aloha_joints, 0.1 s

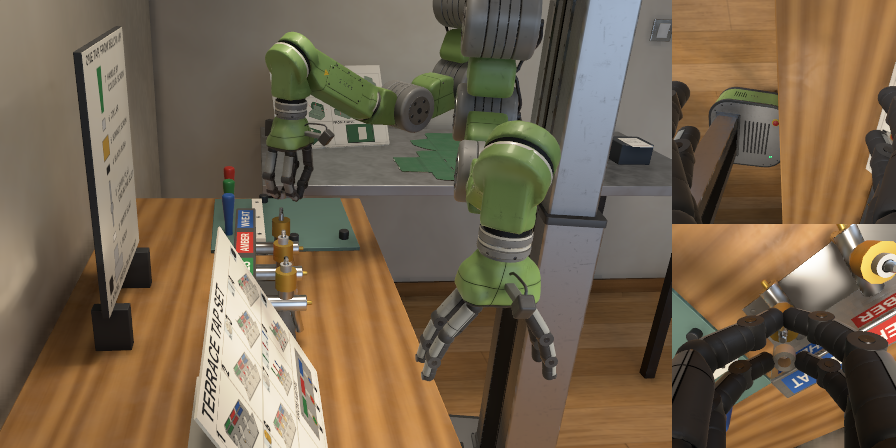R joints -41 -2 67 54 105 165 81, 420 96 206, 0 0 -100, 42 91 0, 0, tips 19 -7 145, 18 6 146, -18 15 147, -18 -15 147. L joints 85 -19 78 57 112 158 -146, 115 596 188, 0 0 -100, 99 13 0, 126, tips 18 74 147, 18 -74 147, -18 -74 147, -18 74 147. Torso joints 765. Base. Camera 278 1280 648, 4 -92 -39, -100 -6 4
[1.486, -0.329, 1.367, 0.995, 1.949, 2.749, -2.546, 1.00, 0.018, 0.074, 0.147, 0.018, -0.074, 0.147, -0.018, -0.074, 0.147, -0.018, 0.074, 0.147, -0.711, -0.041, 1.176, 0.934, 1.833, 2.872, 1.410, 0.00, 0.019, -0.007, 0.145, 0.018, 0.006, 0.146, -0.018, 0.015, 0.147, -0.018, -0.015, 0.147, 0.765, 0.000, 0.000, 0.000]

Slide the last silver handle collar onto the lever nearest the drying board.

[1.486, -0.330, 1.368, 0.995, 1.949, 2.750, -2.547, 1.00, 0.018, 0.074, 0.147, 0.018, -0.074, 0.147, -0.018, -0.074, 0.147, -0.018, 0.074, 0.147, -0.709, -0.052, 1.151, 0.940, 1.934, 2.762, 1.510, 0.00, 0.019, -0.004, 0.144, 0.018, 0.002, 0.145, -0.018, 0.010, 0.145, -0.018, -0.010, 0.145, 0.765, 0.000, 0.000, 0.000]
